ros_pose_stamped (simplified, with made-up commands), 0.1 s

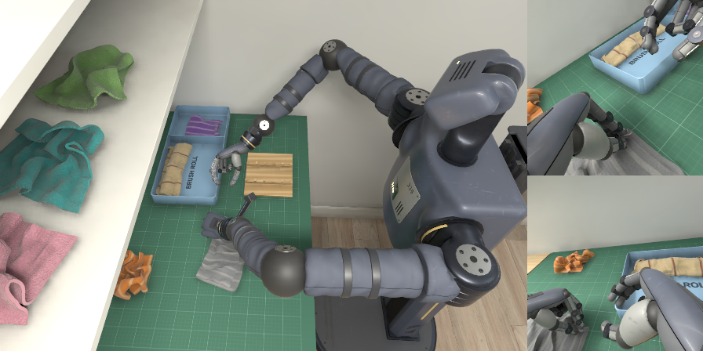R 586 -191 890, 6 76 -64, 100 -9 0, 29, tips 15 25 124, 24 69 125, 6 69 125, -9 40 66, -21 39 59. L 591 -74 800, -7 -31 -95, -93 37 -5, 0, tips 15 -36 126, 24 -50 126, 7 -51 127, -10 -40 59, -21 -40 54. Base. Camera 427 546 1840, 3 -63 -78, -100 -5 0
right_pose: {position: {x: 0.5857, y: -0.1912, z: 0.8900}, orientation: {x: -0.668, y: -0.613, z: -0.311, w: 0.286}}
right_gripper: {position: 0.0293}
right_thumb: {thumb_x: 0.0152, thumb_y: 0.0250, thumb_z: 0.1241}
right_index: {index_x: 0.0236, index_y: 0.0694, index_z: 0.1251}
right_middle: {middle_x: 0.0063, middle_y: 0.0691, middle_z: 0.1253}
right_ring: {ring_x: -0.0094, ring_y: 0.0402, ring_z: 0.0658}
right_little: {little_x: -0.0209, little_y: 0.0394, little_z: 0.0591}
left_pose: {position: {x: 0.5913, y: -0.0744, z: 0.8003}, orientation: {x: 0.550, y: -0.820, z: 0.109, w: 0.116}}
left_gripper: {position: 0.0000}
left_thumb: {thumb_x: 0.0155, thumb_y: -0.0363, thumb_z: 0.1260}
left_index: {index_x: 0.0240, index_y: -0.0501, index_z: 0.1256}
left_middle: {middle_x: 0.0068, middle_y: -0.0514, middle_z: 0.1269}
left_ring: {ring_x: -0.0096, ring_y: -0.0401, ring_z: 0.0592}
left_little: {little_x: -0.0210, little_y: -0.0398, little_z: 0.0538}
base: {forward: 0.0000, left: 0.0000, turn_left: 0.000}

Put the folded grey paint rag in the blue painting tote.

right_pose: {position: {x: 0.5860, y: -0.1913, z: 0.8898}, orientation: {x: -0.668, y: -0.613, z: -0.311, w: 0.287}}
right_gripper: {position: 0.0297}
right_thumb: {thumb_x: 0.0153, thumb_y: 0.0247, thumb_z: 0.1242}
right_index: {index_x: 0.0236, index_y: 0.0697, index_z: 0.1252}
right_middle: {middle_x: 0.0063, middle_y: 0.0693, middle_z: 0.1254}
right_ring: {ring_x: -0.0094, ring_y: 0.0402, ring_z: 0.0659}
right_little: {little_x: -0.0206, little_y: 0.0394, little_z: 0.0591}
left_pose: {position: {x: 0.5915, y: -0.0746, z: 0.8002}, orientation: {x: 0.550, y: -0.820, z: 0.109, w: 0.116}}
left_thumb: {thumb_x: 0.0161, thumb_y: -0.0526, thumb_z: 0.1210}
left_index: {index_x: 0.0219, index_y: -0.0436, index_z: 0.1238}
left_middle: {middle_x: 0.0058, middle_y: -0.0434, middle_z: 0.1230}
left_ring: {ring_x: -0.0096, ring_y: -0.0411, ring_z: 0.0567}
left_little: {little_x: -0.0210, little_y: -0.0408, little_z: 0.0519}
base: {forward: -0.0001, left: 0.0000, turn_left: 0.000}
